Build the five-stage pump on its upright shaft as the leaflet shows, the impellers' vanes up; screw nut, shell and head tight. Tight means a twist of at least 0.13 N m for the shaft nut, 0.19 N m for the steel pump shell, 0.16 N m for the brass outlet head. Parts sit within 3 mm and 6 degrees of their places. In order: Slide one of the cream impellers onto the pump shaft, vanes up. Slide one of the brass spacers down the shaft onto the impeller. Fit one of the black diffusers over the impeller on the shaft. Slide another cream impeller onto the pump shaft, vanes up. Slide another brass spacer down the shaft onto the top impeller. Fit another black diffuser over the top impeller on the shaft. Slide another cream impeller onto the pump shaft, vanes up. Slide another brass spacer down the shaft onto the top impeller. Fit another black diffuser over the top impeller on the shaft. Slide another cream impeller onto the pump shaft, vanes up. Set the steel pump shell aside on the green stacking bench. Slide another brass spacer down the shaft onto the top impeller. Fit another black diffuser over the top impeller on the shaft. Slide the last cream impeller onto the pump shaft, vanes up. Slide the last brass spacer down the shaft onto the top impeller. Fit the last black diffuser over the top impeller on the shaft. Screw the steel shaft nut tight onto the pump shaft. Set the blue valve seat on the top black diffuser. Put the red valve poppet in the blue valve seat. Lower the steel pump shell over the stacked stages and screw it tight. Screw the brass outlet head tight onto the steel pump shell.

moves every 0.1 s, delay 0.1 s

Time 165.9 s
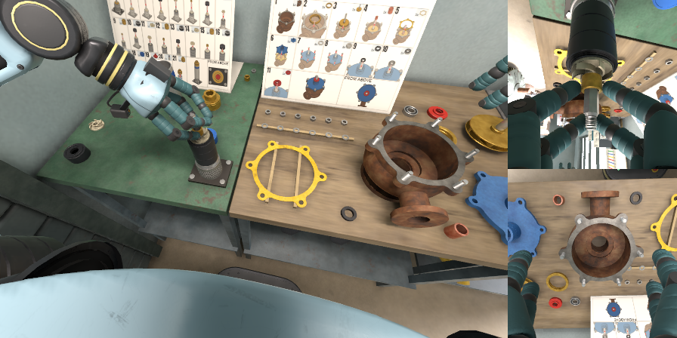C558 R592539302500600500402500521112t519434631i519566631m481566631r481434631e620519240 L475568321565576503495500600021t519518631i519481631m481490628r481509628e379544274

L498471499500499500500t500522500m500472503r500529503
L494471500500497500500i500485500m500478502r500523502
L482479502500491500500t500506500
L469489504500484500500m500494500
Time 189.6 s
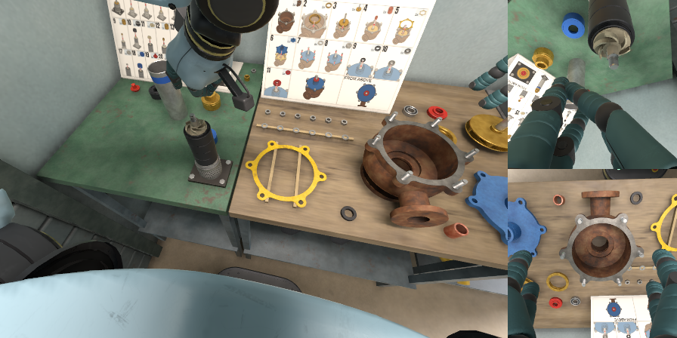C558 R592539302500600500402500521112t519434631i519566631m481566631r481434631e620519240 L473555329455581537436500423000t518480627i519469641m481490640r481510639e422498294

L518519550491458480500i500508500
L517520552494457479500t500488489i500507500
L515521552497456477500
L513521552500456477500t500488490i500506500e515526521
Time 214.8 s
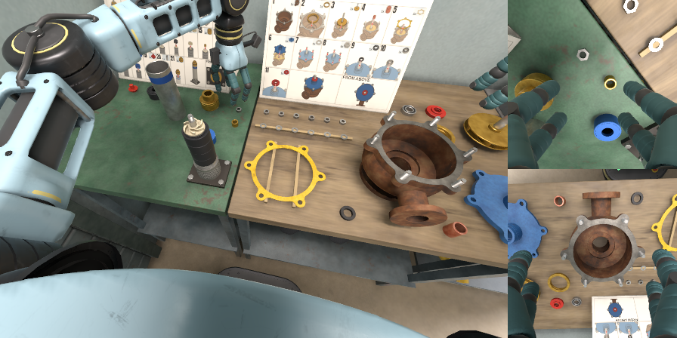C558 R592539302500600500402500521112t519434631i519566631m481566631r481434631e620519240 L484591370491599495555501417057t518536632i519462632m481467631r481534632e435539317

L494524476492535518500t500489500i500512500m500505500r500495500
L495522482495527514500t500495500i500505500m500505500r500495500
L497518487497518510500t500496500i500505500r500497500
L499511492498510506500
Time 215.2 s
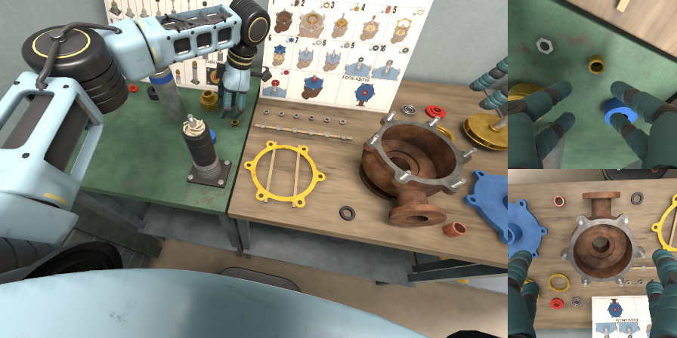C558 R592540302500600500402500521112t519434631i519566631m481566631r481434631e620519240 L482599363470595495520501402036t518525631i519473631m481475631r481526631e439541317

L499505496t500494498i500508498m500507498r500492498
Lt500499500i500503500m500501500r500499500
Lt500501500
Li500499501
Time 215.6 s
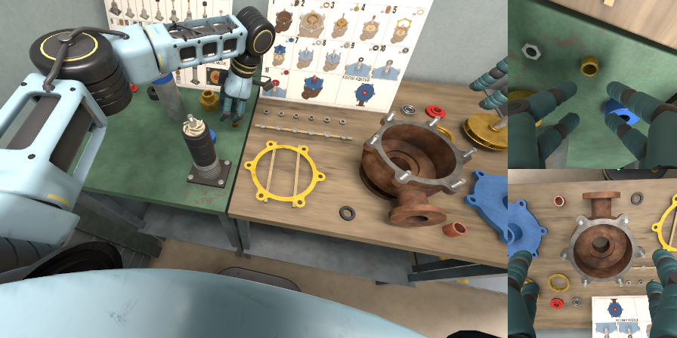C558 R592540302500600500402500521112t519434631i519566631m481566631r481434631e620519240 L482601362466594495514500401028t518522631i519477631m481478631r481522631e440542318

hold
L499502500
L500507501m500499500
L500513502
L500518501
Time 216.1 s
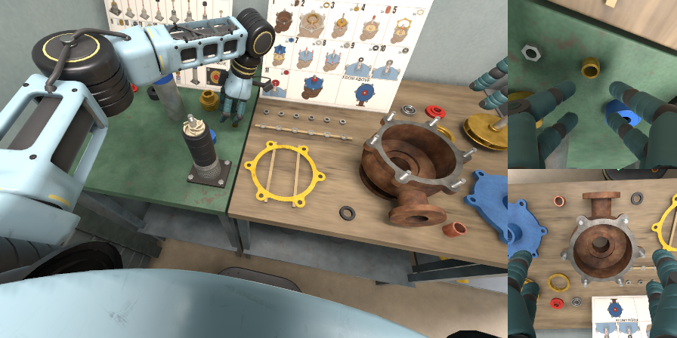C558 R592540302500600500402500521112t519434631i519566631m481566631r481434631e620519240 L482602362466594495514500401031t518524631i519476631m481477631r481523631e440543318

L499518500
L499515499
L499510499
hold
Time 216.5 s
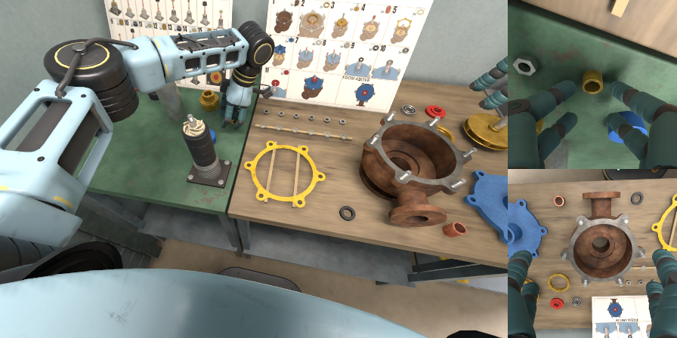C558 R592540302500600500402500521112t519434631i519566631m481566631r481434631e620519240 L482608362466594495514500401031t518524631i519476631m481476631r481523631e441546318

hold
hold
Lt500498500i500503500m500502500r500498500
Lt500489500i500511500m500511500r500489500
Li500511500
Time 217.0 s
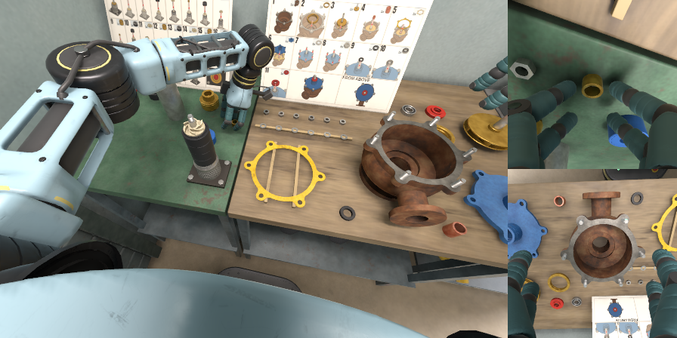C558 R592540302500600500402500521112t519434631i519566631m481566631r481434631e620519240 L482609362466594495514500401029t518523631i519478631m481477631r481523631e441546318

Lt500497500i500505499m500505499r500495499
Lt500495498i500510496m500509497r500491497
Lt500493496i500514494m500511495r500489495
Lt500492497i500513495m500510496
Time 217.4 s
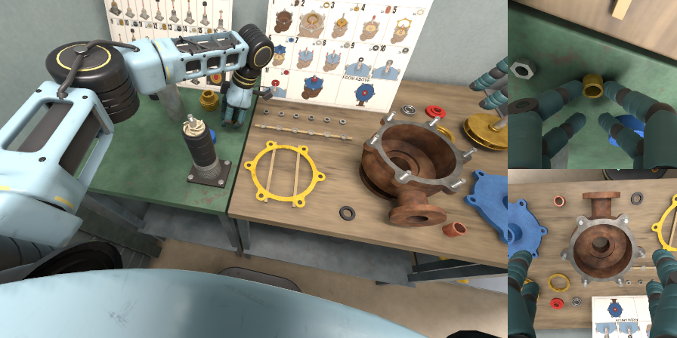C558 R592540302500600500402500521112t519434631i519566631m481566631r481434631e620519240 L482609362466594495514500401017t518517631i519484631m481486630r481514630e441546318

Lt500491497i500513495m500507497r500492497
Lt500492498r500496499
hold
hold
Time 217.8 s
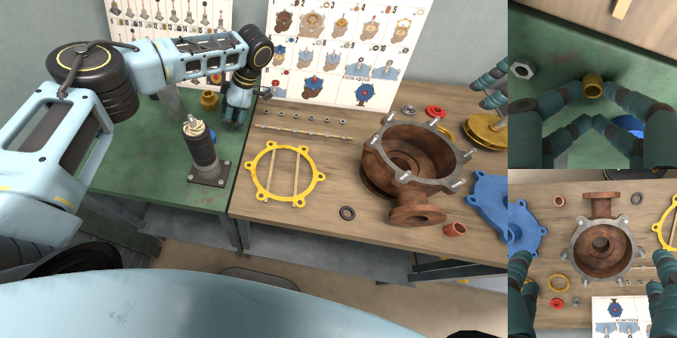C558 R592540302500600500402500521112t519434631i519566631m481566631r481434631e620519240 L482609362466594495514500401015t518516630i519484631m481493627r481506627e441546318

hold
L499489499
L498477498500502500500e498486499
L497460494500506499500
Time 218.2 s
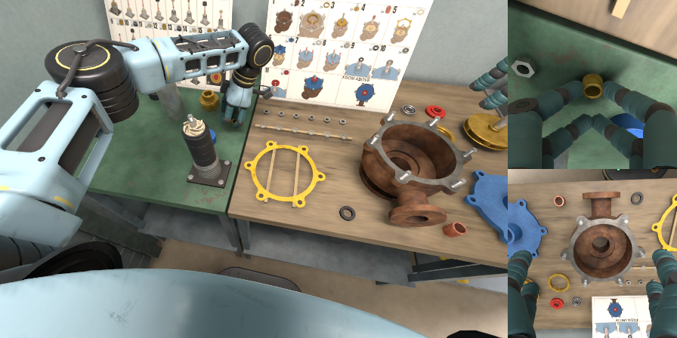C558 R592540302500600500402500521112t519434631i519566631m481566631r481434631e620519240 L482608362466594495514500401015t518516631i519484631m481493627r481506628e441546318

L495448488500511500500
L491437479500519500500e475465493
L488431471500526500500e469453487
L485430463500534500500e464448481
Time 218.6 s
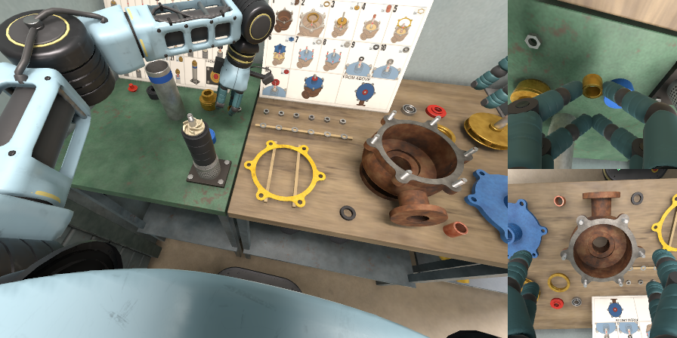C558 R592539302500600500402500521112t519434631i519566631m481566631r481434631e619519240 L480589358466594501499501400015t518516631i519484631m481493627r481506628e436537317

L484432457499539500500e462448474
L483436453499543501500e460457471
L482441450499546501500e459462466
L483448449499547501500e459472466
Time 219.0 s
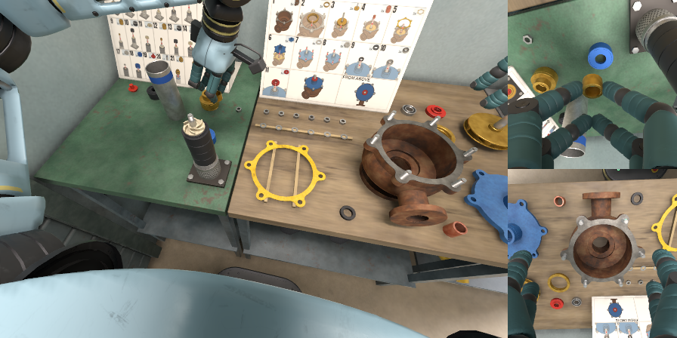C558 R592539302500600500402500521112t519434631i519566631m481566631r481434631e619519240 L476567345470594517455502411015t518516631i519484631m481493627r481506628e422520309

L484456450499546501500
L486468455499540501500
L488480463499533501500
L492494473499524501500
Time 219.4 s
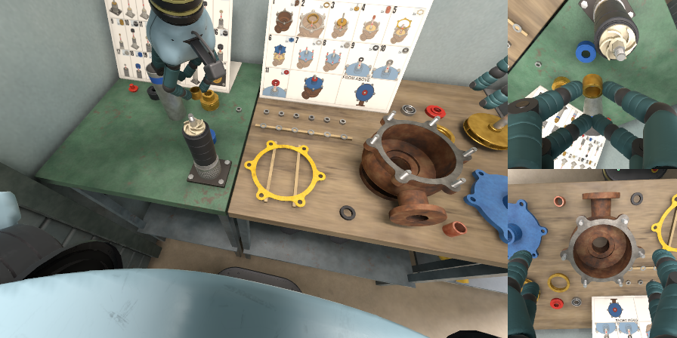C558 R592539302500600500402500521112t519434631i519566631m481566631r481434631e620519240 L471553330482594530417502444015t518516631i519484631m481493627r481506628e409513299

L495503482499516501500
L497506489499509501500
hold
hold
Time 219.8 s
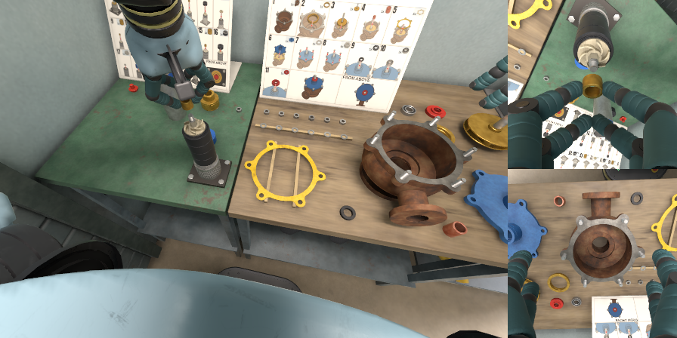C558 R592539302500600500402500521112t519434631i519566631m481566631r481434631e620519240 L470554324487594532408501461015t518516631i519484631m481493627r481506628e403515295

L499500499499500500500
L499500499
hold
L500501499
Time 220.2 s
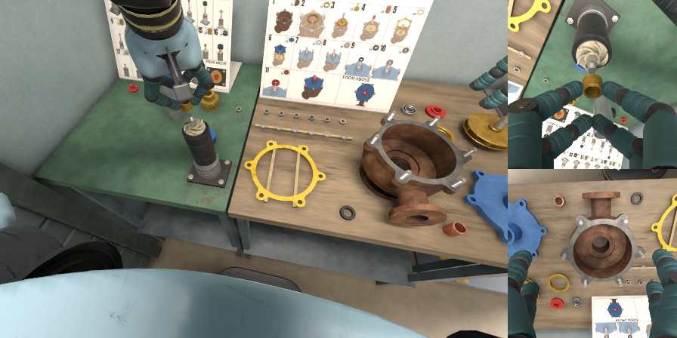C558 R592539302500600500402500521112t519434631i519566631m481566631r481434631e620519240 L469554324487594532408500461015t518516631i519484631m481493627r481506628e402516295

L500503499
L500506499
L500510499
L500512499
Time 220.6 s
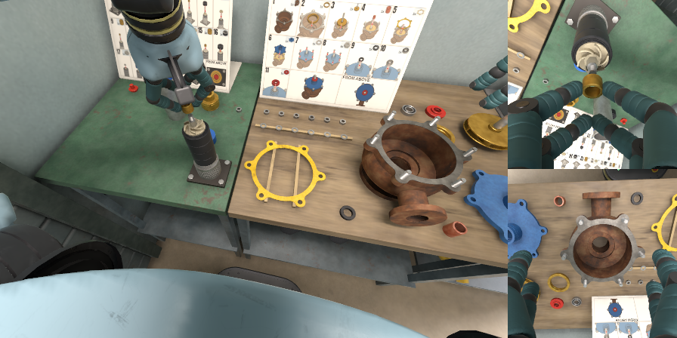C558 R592539302500600500402500521112t519434631i519566631m481566631r481434631e620519240 L470555324487594531408500461015t518516631i519484631m481493627r481506628e402516295

L499513499
L499514499
L499515499e498503500
L500515499
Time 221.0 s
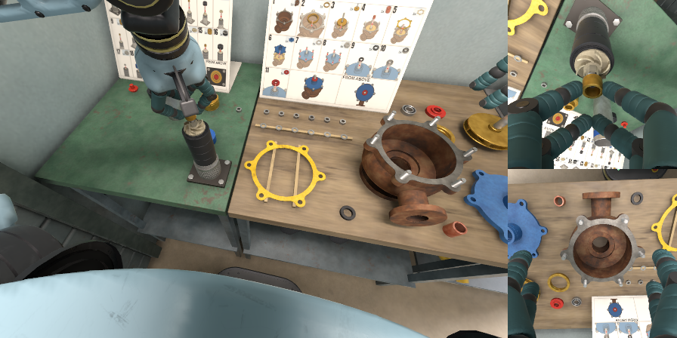C558 R592539302500600500402500521112t519434631i519566631m481566631r481434631e620519240 L470560324487594531408500461015t518516631i519484631m481493627r481506628e402518296

L500513499
L499509499
hold
hold
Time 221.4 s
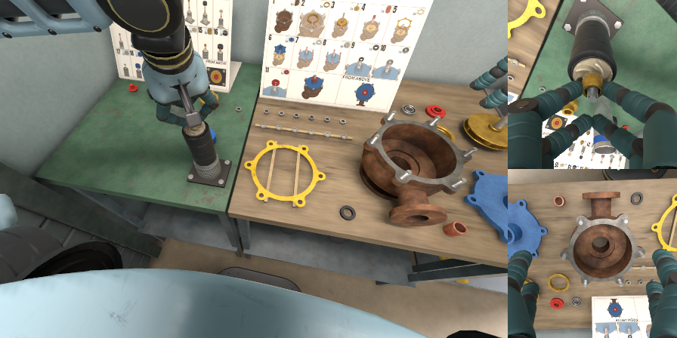C558 R592539302500600500402500521112t519434631i519566631m481566631r481434631e620519240 L470564324487594531408500461015t518516631i519484631m481493627r481506628e402518296

hold
Lt500494498i500510497m500503499r500498499
L500499499t500498499i500503499m500501500r500499500
L500498499t500501500i500499500m500499500r500501500
L499496499t500503500i500497500m500497500r500503500
L498489501t500505500i500495500m500495500r500505500
L496481504501502500500t500518500i500483500m500480502r500521502
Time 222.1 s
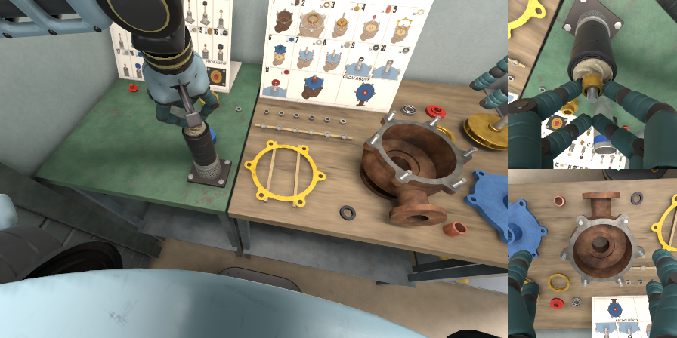C558 R592539302500600500402500521112t519434631i519566631m481566631r481434631e620519240 L470564324487594531408500461019t518517631i519482631m481492628r481507628e402519296

L489476514502506501500t500523500i500477500m500471503r500530503
L481475527504510501500i500481500m500473503r500528503
L470478543506515501500t500510500
L461483555507520502500t500503500m500491500r500509500
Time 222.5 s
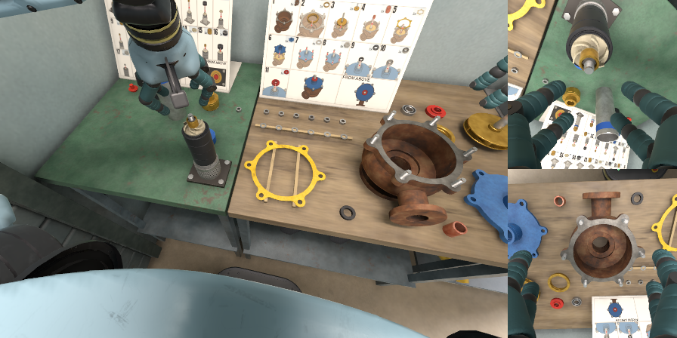C558 R592539302500600500402500521112t519434631i519566631m481566631r481434631e619519240 L467557328488593534406500466058t518538631i519464631m481469631r481531631e399519295

L455489564509523502500e475522484
L452495567510524502500e477522484
L451501569511524501500m500499500r500501500e480522485
L450505568511525501500m500499500r500501500
